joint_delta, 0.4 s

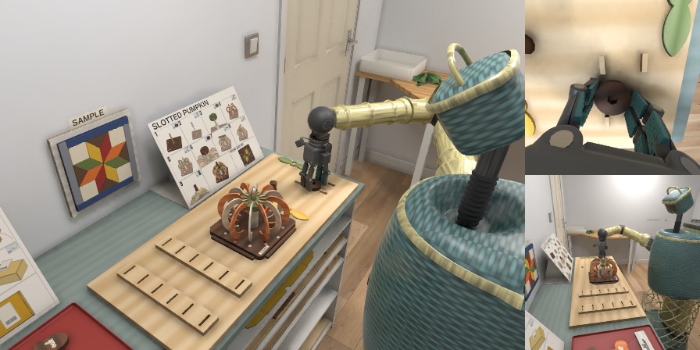R joints 107 73 82 131 -81 -92 -102, 539 -319 42, 1 1 -100, -34 -94 -2, 55. Torso joints 463. Camera 37 721 803, 48 -69 -54, -82 -58 2

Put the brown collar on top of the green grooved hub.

R514495505497516489504490
